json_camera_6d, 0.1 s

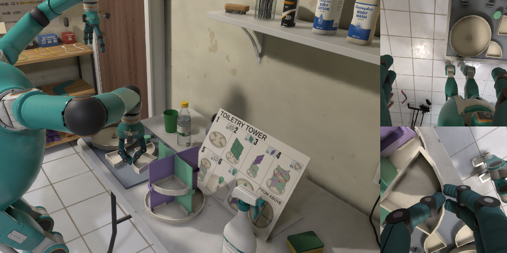R -199 111 1167, -5 89 46, -99 2 -15, 0, tips 0 -6 144, 12 6 146, -12 6 146. L -416 -358 1484, -3 88 48, 61 39 -69, 126, tips 0 75 145, 12 -74 147, -12 -74 147. Base. Camera 1571, 2 -88 -48
{"right": {"position": [-0.199, 0.111, 1.167], "rotation": [0.142, 0.463, -0.875, -0.989, 0.024, -0.148], "gripper": 0.000, "thumb": [0.000, -0.006, 0.144], "index": [0.012, 0.006, 0.146], "middle": [-0.012, 0.006, 0.146]}, "left": {"position": [-0.416, -0.358, 1.484], "rotation": [0.790, -0.275, 0.548, 0.613, 0.393, -0.685], "gripper": 0.126, "thumb": [0.000, 0.075, 0.145], "index": [0.012, -0.074, 0.147], "middle": [-0.012, -0.074, 0.147]}, "base": [0.000, 0.000, 0.000]}

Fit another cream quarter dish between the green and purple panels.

{"right": {"position": [-0.174, 0.118, 1.153], "rotation": [-0.051, 0.457, -0.888, -0.997, -0.078, 0.017], "gripper": 0.000, "thumb": [0.000, 0.023, 0.123], "index": [0.012, -0.018, 0.132], "middle": [-0.012, -0.019, 0.132]}, "left": {"position": [-0.416, -0.358, 1.484], "rotation": [0.790, -0.275, 0.548, 0.613, 0.394, -0.685], "gripper": 0.126, "thumb": [0.000, 0.075, 0.145], "index": [0.012, -0.074, 0.147], "middle": [-0.012, -0.074, 0.147]}, "base": [0.000, 0.000, 0.000]}
